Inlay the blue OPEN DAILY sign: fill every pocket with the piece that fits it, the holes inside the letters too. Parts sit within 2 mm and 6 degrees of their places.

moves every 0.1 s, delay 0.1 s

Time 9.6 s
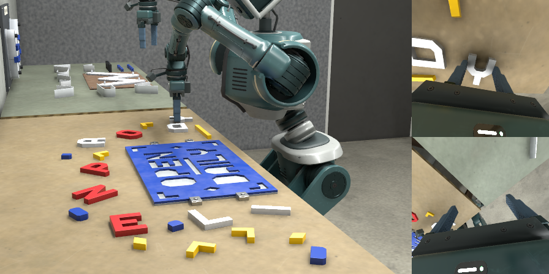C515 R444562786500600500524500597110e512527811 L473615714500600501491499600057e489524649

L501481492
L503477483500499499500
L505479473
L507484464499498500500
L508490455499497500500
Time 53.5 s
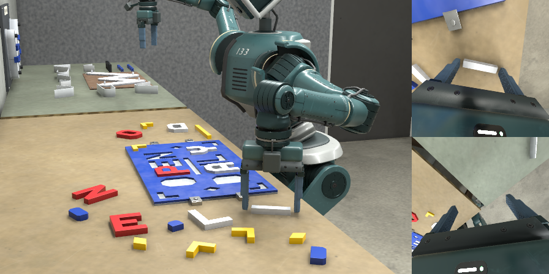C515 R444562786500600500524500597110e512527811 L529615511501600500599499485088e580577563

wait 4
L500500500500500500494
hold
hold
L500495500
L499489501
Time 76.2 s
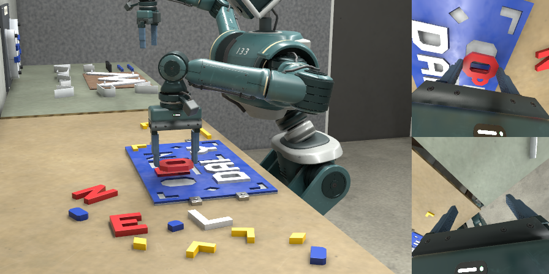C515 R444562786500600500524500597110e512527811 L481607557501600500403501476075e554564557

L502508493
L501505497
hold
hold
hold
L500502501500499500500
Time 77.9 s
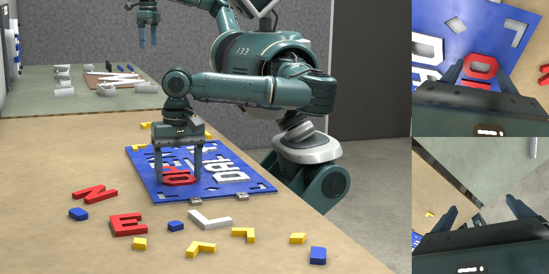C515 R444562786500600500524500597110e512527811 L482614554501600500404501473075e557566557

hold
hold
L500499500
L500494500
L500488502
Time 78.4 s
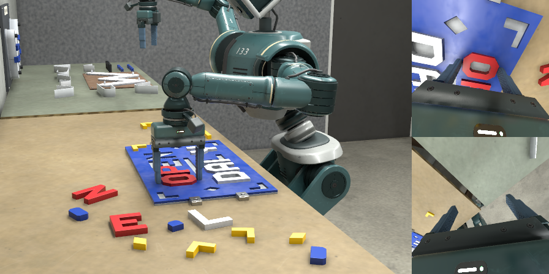C515 R444562786500600500524500597110e512527811 L482614554501600500404501473082e557566557

L498483508500503500500
L496482516500505500470
L494484526500508500500e492494500
L492488534500511500500e490494501
L490493542500513500500
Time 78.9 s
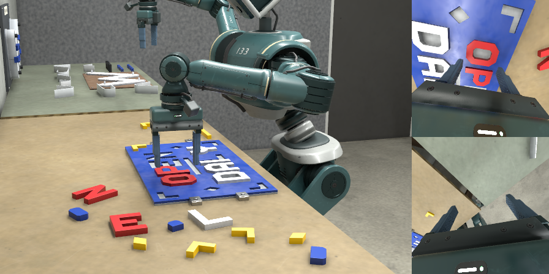C515 R444562786500600500524500597110e512526812 L480606561500600500402500481071e554564557

L489497548500514500500
L489499550501515500500
L489500550501516500500
L488500550500516500500
L488500549500515500500e467494507
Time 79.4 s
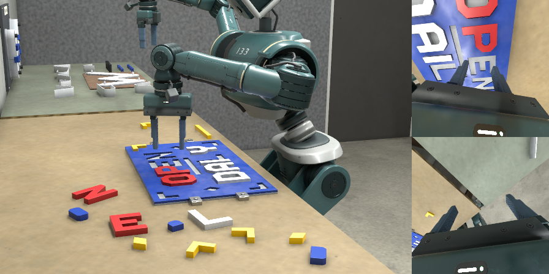C515 R444562786500600500524500597110e512527811 L474604587500600500400500509052e542563558

L488500549501515500500
L489500550501515500500
L489500550500515500500
L488500550500515500500
L488500549500515500500e460495522
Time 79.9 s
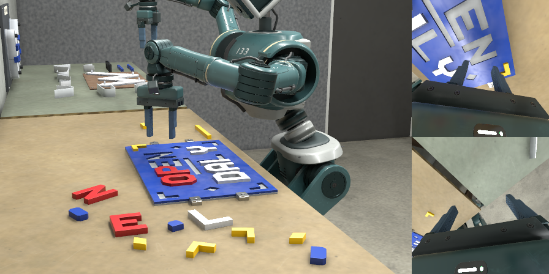C515 R444562786500600500524499597110e512527811 L467604614500600500407500537052e522561564

L488500549501516500500e461493526
L488500550501516500500
L488500550500515500500
L489500549500515500500
L489500549501515500500
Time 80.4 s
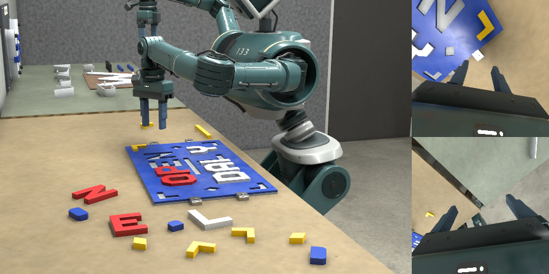C515 R444562786500600500524500597110e512527811 L460604642501600499422501563052e499558579

L488500549501515501500
L488500550500515501500
L489501550500516500500
L489502549501516500500
L489505546501514500500
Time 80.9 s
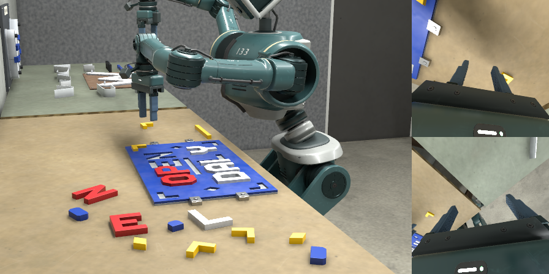C515 R444562786500600500524499597110e512527811 L454604670501600499444501583052e483557601

L490507542500512501500
L492510534500510501500
L494511524501508500500
L496510515501505500500
L498508508500502501500
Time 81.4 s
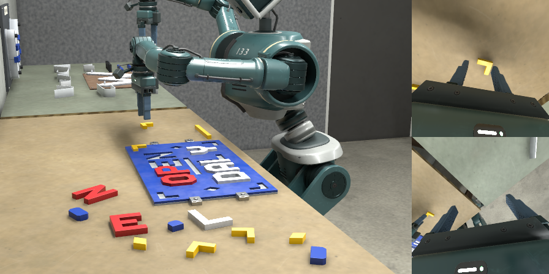C515 R444562786500600500524500597110e512527811 L449609690501600500464500593052e476559621

L499504503500501501500
L500501501
hold
hold
L500505499
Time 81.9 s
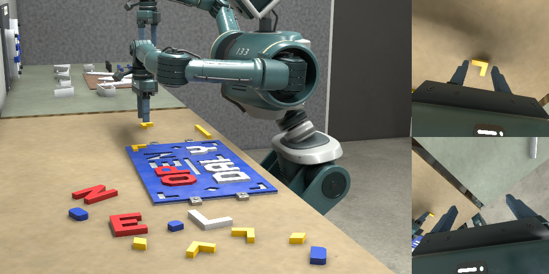C515 R444562786500600500524500597110e512527811 L448611693500600500466500594052e476560623

L500509498
L500510499
L500508499
L500505500
L500502500
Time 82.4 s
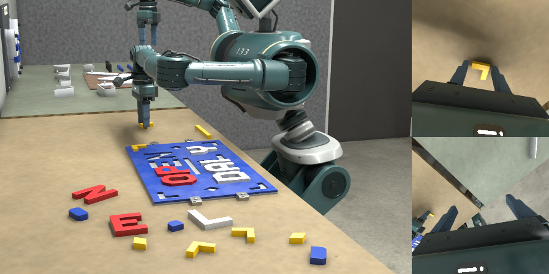C515 R444562786500600500524500597110e512527811 L448615692500600500466500594052e476562622

L500501500
L500501500500500499483
hold
hold
hold
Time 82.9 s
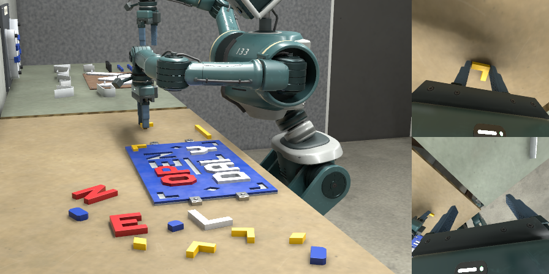C515 R444562786500600500524500597110e512527811 L448615692501600500466500594040e476563622

hold
hold
L500500500500500500494
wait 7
L500494500
L500487500
L500478500
L500472500
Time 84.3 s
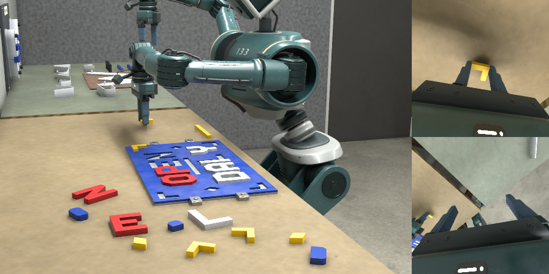C515 R444562786500600500524500597110e512527811 L448612692501600500466500594039e476562622

L501473500
L501477500
L500487500
L500496500
hold
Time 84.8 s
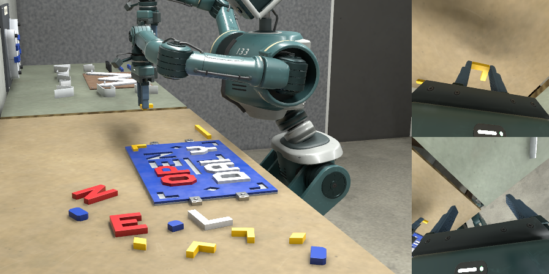C515 R444562786500600500524500597110e512527811 L448600692501600500466500594039e476555623

hold
B500502500
B499506500
B497513500
B496519500
B495525500
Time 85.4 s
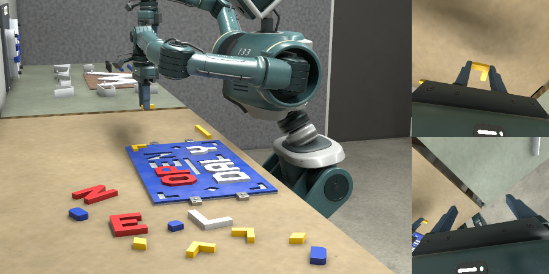C515 R446562783500600500524500597110e513527809 L450600689501600500466500594039e478555621

B494529500
B494532500
B494533500
B493533500
B493531500
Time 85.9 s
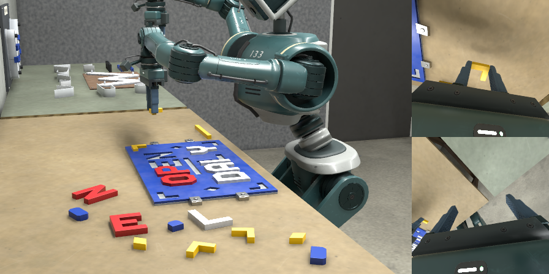C515 R454562767500600500524500597110e521527794 L458600673501600500466500594039e485555606

B494528500
B495525500
B496520500
B498514500
B499507500
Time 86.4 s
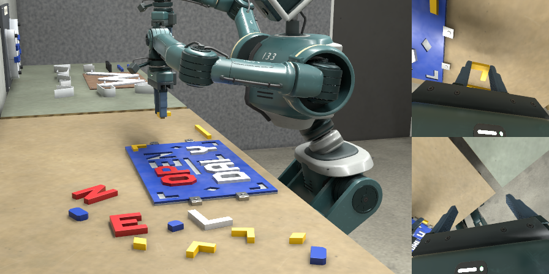C515 R461561754500600501524499597110e528527781 L465600661501600500466500594039e492555592

hold
hold
hold
hold
hold
L504501498500505500500
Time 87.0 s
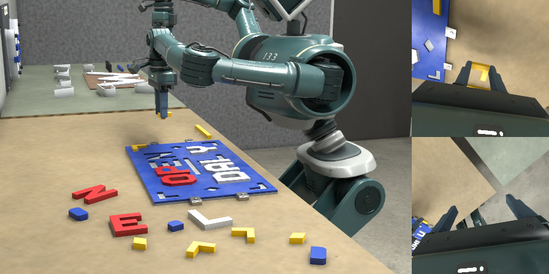C515 R461562754500600500524500597110e528527779 L465600660501600500466500594039e493555591

L508502495500511500500
L512503491500517500500
L516504489500522500500
L520504487500528499500
L522503485500531499500
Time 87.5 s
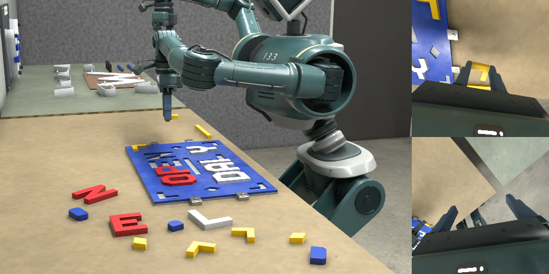C515 R461562754500600500524500597110e528527779 L470602656500600500490500600039e494556586

L523501484500532500500
L523500484499533500500
L523500484499533500500
L523501484500533499500
L523501484500532499500
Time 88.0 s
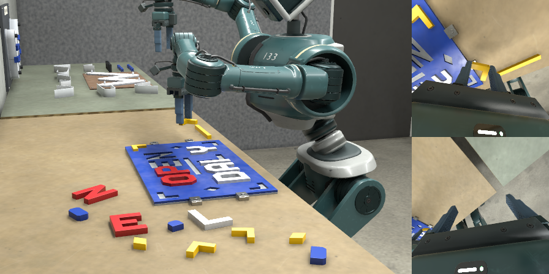C515 R461562754500600500524500597110e529527779 L483602648500600500551500586039e497559575

L523502485500532500500
L522504486500530500500
L520507487499527500500
L516510489499522500500
L511512492500517499500
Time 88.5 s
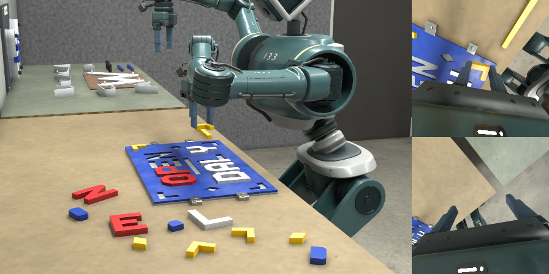C515 R461562754500600500524500597110e529527779 L495604640500600500590500544039e501563566

L507511495500511499500
L504509497500505500500
L501505499
hold
hold
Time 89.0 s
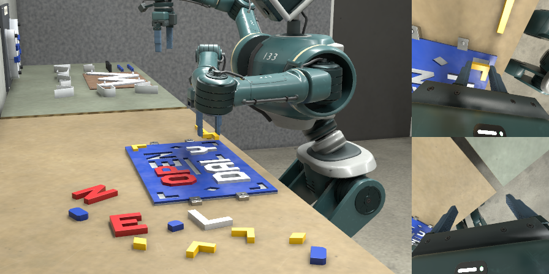C515 R461562754500600500524500597110e529527779 L499609637500600500596500527039e502566563

hold
hold
L500504502500501500500
L501507503
L501507502
L500506500
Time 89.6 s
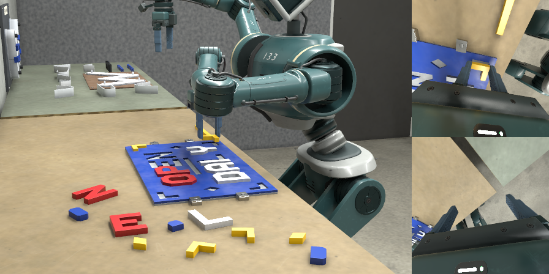C515 R461562754500600500524500597110e529527779 L499611638500600500597500526039e502567564

L500506500
L500505500
L500504500
L500503500
L500502500
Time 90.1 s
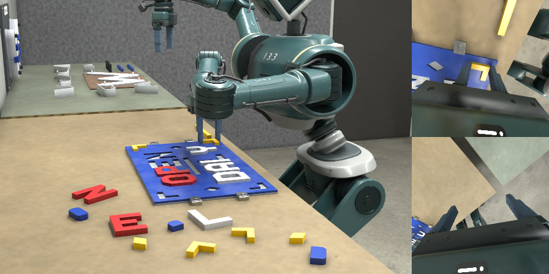C515 R461562754500600500524500597110e529527779 L499614638500600500597500526039e502569564

hold
hold
L500500500499500500510
L500500500499500500507
hold
hold
